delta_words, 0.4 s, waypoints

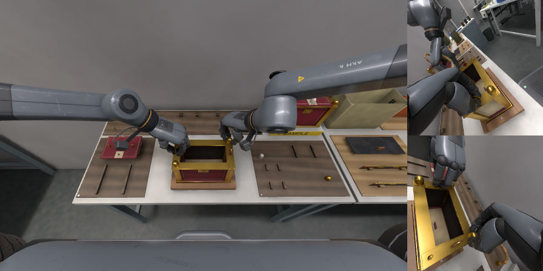R 88 473 319, 0 100 0, -62 1 79, 12, tips 16 31 123, 25 59 125, 6 59 124, -14 43 56. L -88 479 273, 0 100 1, -100 0 0, 0, tips 17 -38 122, 24 -53 124, 6 -54 124, -14 -43 56. Base. Head 0 55. Camera 1405, 0 82 57, 100 0 0

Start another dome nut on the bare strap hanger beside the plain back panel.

R right 2 down 2 away 4 cw 44 close 12t501510497i500495498m500496499r500500500 L down 5 away 1 tipaway 0t509461477i498520490m500519489r500500500 B500500500 E501500
